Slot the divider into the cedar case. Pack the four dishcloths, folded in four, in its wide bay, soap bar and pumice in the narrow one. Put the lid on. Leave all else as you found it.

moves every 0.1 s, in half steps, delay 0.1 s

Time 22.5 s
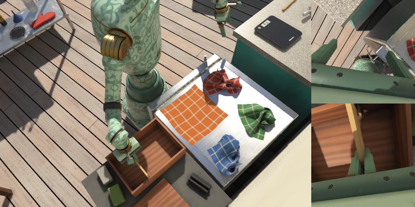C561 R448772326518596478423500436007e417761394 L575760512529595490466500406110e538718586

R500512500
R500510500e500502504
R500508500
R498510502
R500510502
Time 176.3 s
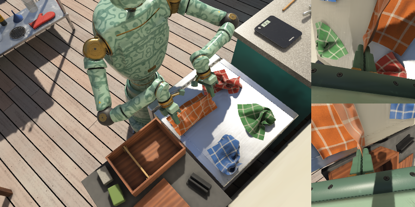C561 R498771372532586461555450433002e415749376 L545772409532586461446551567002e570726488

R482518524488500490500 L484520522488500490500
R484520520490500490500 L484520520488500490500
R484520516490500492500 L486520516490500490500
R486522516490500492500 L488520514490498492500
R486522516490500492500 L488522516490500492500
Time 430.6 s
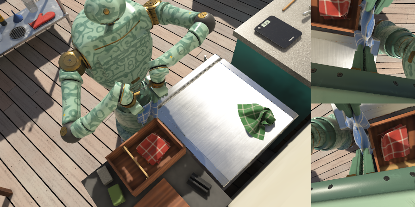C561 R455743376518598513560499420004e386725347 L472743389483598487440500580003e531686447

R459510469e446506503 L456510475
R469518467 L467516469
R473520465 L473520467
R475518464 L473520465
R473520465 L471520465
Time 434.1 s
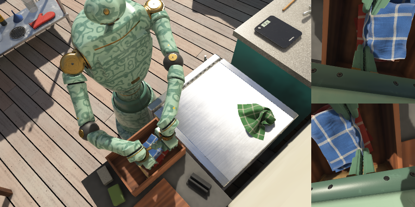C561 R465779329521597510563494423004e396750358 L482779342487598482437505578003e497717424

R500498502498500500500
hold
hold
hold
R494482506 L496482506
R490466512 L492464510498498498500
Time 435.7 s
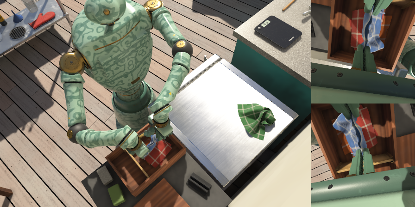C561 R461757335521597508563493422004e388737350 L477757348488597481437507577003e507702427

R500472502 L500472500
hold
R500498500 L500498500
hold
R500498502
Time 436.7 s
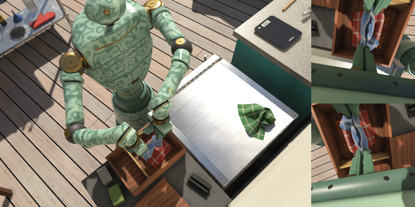C561 R461751335521597508563493422004e388732349 L477751348488597481437507577003e507699427

hold
hold
hold
hold
hold
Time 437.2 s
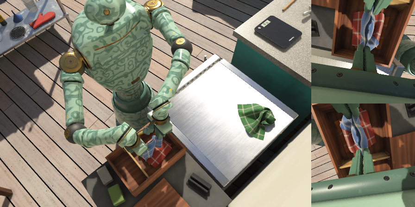C561 R461751335521597508563493422004e388732349 L477751348488597481437507577003e507699427

hold
hold
hold
hold
hold
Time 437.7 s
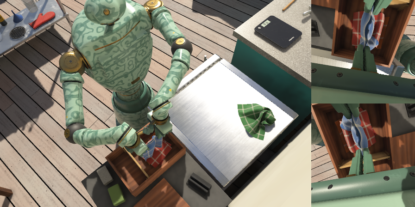C561 R461751335521597508563493422004e388732349 L477751348488597481437507577003e507699427

hold
hold
hold
hold
R510482488490500492500 L510482488490500492500
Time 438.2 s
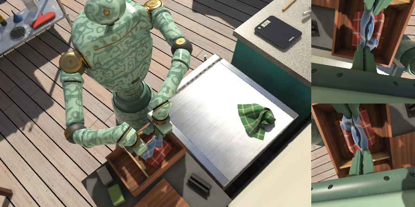C561 R461751335521597508563493422004e388732349 L477751348488597481437507577003e507699427

R521464474478500482500e504500502 L522464476478502482500
R527456469474500479500 L525458470474502481500
R525458470474500479500 L525460470474500481500
R527472467476500480500 L525472468476500480500
R529484465478500482500 L527482465478500482500
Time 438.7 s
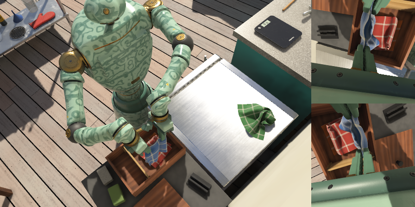C561 R466743329534594492560472426004e390733349 L483743342500594465440528575003e508694429

R529490465478500482500 L527490463478498482500
R527490465478500482500 L529490463478498482500
R527488465478500482500e522532518 L527488465478500484500
R527490465480500482500e522530518 L527492465480500484500
R527502467482502486500 L527502467482500486500
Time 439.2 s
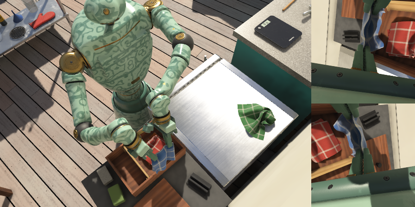C561 R473740320547585476555451433004e396740353 L490740333514585449445550567003e508694429

R525514468484502488500 L525512468486500488500e492512494
R525518470486500488500 L525518470486500488500e492512494
R523520472488500488500 L521520472486500490500
R514532486492500492500 L512530486492500494500
R502546500 L502544500
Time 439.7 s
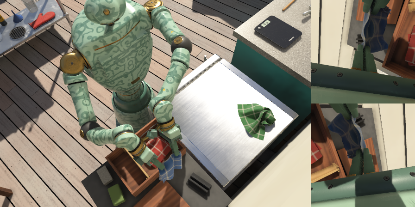C561 R480742311556575465548435441004e399747357 L497743324523574437452565559003e506697427

R496550506 L496550504
R494548508 L494550508
R486540518 L484540520
R475530530 L477528532
R469526539e466532521 L471524537
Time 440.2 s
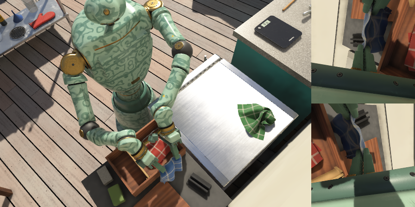C561 R480755311558572463547433442004e394754361 L496756325524573436453567558003e508703427

R471526539 L471524537
R471526537504500504500 L471526537502500502500
R471524537506500506500 L473524537506500504500e508492506
R471524537506500506500 L471524539508500506500
R473524535506500506500 L473522537508500506500
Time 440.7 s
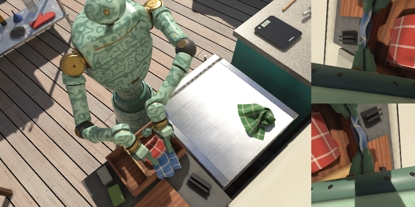C561 R472763321557574464548435441004e385761365 L488763335523574437452565559003e511702429

R482514522506500504500 L482514522
hold
hold
hold
hold
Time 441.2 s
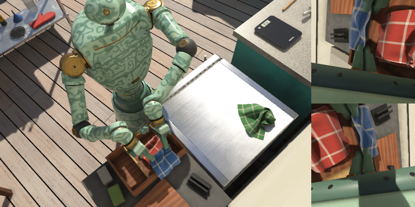C561 R468766326554577467550439439004e381762366 L485766339521577439451562561003e512702429

hold
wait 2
R498500504 L498500504
R490508512504500504500 L488506512506500504500
R480514522510500508500 L480512522510500510500
R475516528512500510500 L475516528512498512500
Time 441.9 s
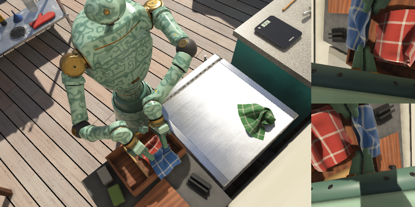C561 R467767327553579468551441437004e381762366 L483767341519579442449559563003e512702429

R477518530512498510500 L477518532514500510500
R477516530514498512500 L477516530514500510500
R477516528514500512500e492496498 L479514528514500510500
R479514528512500512500 L477516528512500512500
R479516528512500510500 L477516528512500512500
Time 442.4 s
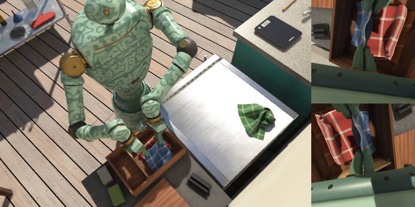C561 R460772335545587479556454431004e377761366 L477771349511587452444546569003e513703430

R479514526514500510500 L479514526512500510500
R480514524514500512500 L480512524514500510500
R482512522512500512500 L480512524514500510500
R482512524512500510500 L480512524512500512500
R482512524512500510500 L482512522512500510500
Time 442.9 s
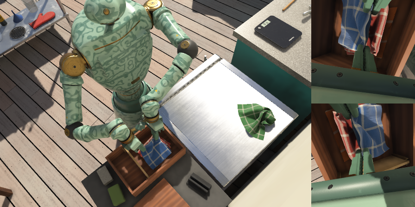C561 R455776342536592489560467427004e374759364 L471776355503593462440532574003e513705430

R480512520512500510500 L484510522512500510500
R482512520512500510500 L484510520512500510500
R484510518510500508500e496496496 L484510520510500508500
R490506512506500506500e500500498 L490506512506500506500
hold
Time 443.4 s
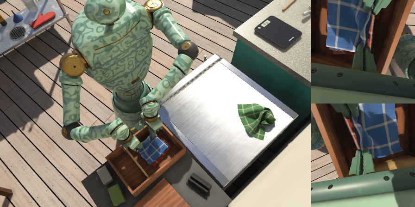C561 R451779347529596498562480424004e371757363 L467779361495596472438520576003e514707430

hold
R500498500
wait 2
R498510504502500500500 L498512504500500498500e496498498
R496520506 L496522506
L496516506
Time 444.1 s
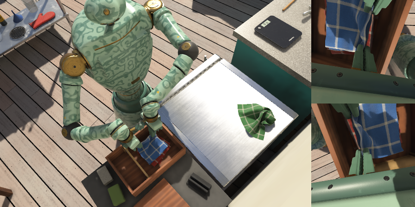C561 R451780347529596499562481424004e371757363 L467780361495596472438519576003e514708430

R500504502
R500500502
hold
hold
hold
R500498500504500502510 L500498500502500502510
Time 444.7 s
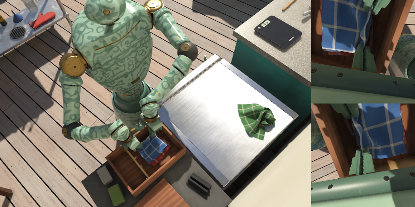C561 R450782348529596499562481424004e370759364 L467782361495596472438519576003e514708430

R500494500506500506509 L500494500506500506500
R498488502510500508500 L498488500510500510500
R496484506512500510500 L498484504514500512500
R494478508512500510500 L494478508514500510500
R492472510512498510500 L490472512512502508500
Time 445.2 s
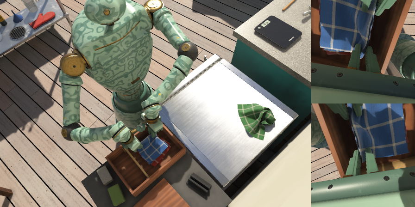C561 R450780348523597506562490423013e372754360 L467780362489597479437510577013e514709430

R488466512510500508500 L488466514508502508500
R490464512508500506503 L490464512506500506504
R494462510 L494464508
R496464506498500500504 L498464504500500498507
R498464502496500498500e500484492 L498464502496500498500
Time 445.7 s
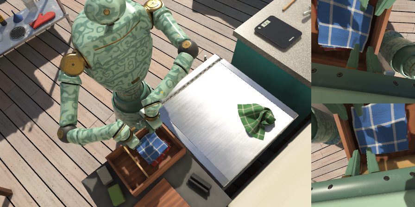C561 R448771351517598514563500422016e372745354 L464771364484598486437501578017e514705430

R500464500496500496510 L502464502496500498510
R514460492496500496500 L518460496496500496500
R528456481496500496510 L534456487496500496510
R536454477494498496500 L542454483494500496500
R536454477494500496503 L546456485494500494503
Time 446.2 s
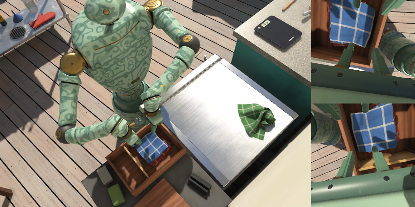C561 R450761349520597510563495422040e375739351 L468761363486597482437505578040e516699432

R532464481494500496500 L548466491496500494500
R530476483494500498503 L548476497498500494504
R530484485494500500500 L550484501500498494500
R530484485494502500504 L552484503500498494503e518484518
R530484485494502500500 L552484503498500494500
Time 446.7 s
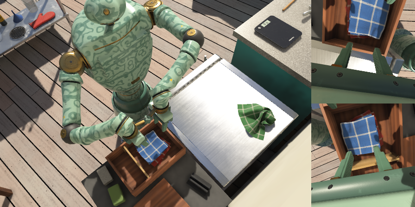C561 R459753344522597505563490423046e384733349 L481753361491597479438511577047e520695435

R528484487494500498500e534496501 L546484503498500494500
R516490494 L528490501
R506496498498500500500 L510496500
hold
hold
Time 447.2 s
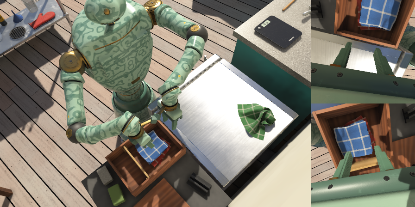C561 R465750341522598501563487423050e390732349 L490750361495597478438514577050e524693438

hold
hold
R502498506500496500500 L526500517502492500500
R508498512500490502500 L555502535502484502500
R512498514502488502500 L569502543502480502500
R512500514502488502500 L569502543504480502500
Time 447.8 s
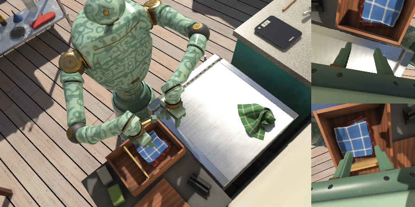C561 R465750342522598502565487425050e392732349 L495750365496598479433513573050e528692442

R510500512502488502500 L565502541506480502500
R510498512502488502500 L565502543506480502500
R510498514502490502500e510488498 L567504543504482502500e533492545
R510498514502490502500e508486498 L567504543504482502500
R510500512502488502500e510490500 L567502543504480502500
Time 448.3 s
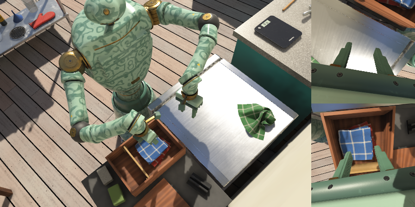C561 R469750345519598506573490433050e395730349 L514751376497598482421509560050e538691454

R510500512502488502500e514494502 L565502543504480500500
R510500514502488502500e516498502 L565502541504480502500
R510498514500488502500 L567506541504480502500
R510498514500486502500 L571520537502478502500
R510498516500484504500 L573532531500476502500
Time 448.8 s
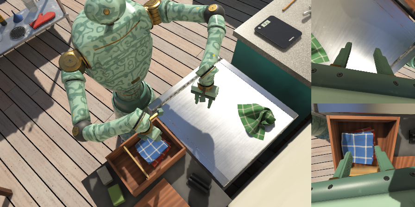C561 R472750348516598509580492441050e399728349 L532752387498599485411506545050e546691466

R510500516500482504500e514478498 L575540529500476502500
R510500516500482504500e514480500 L577540529500476502500
R510498516500482504500 L575540529498474504500
R510498518500482504500 L575540527498474502500
R512498516500482504500e516482500 L575540529498476502500
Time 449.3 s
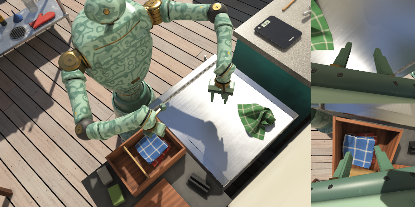C561 R475750352511599512589496455050e403725350 L552763395499599484403503523050e550698475

R510498516500482504500e516480500 L577540529498476502500
R510498516500482504500 L575540529498474502500
R510500516500482504500 L569536527498476502500
R506500510500488502500 L542522517500486502500
L514506506
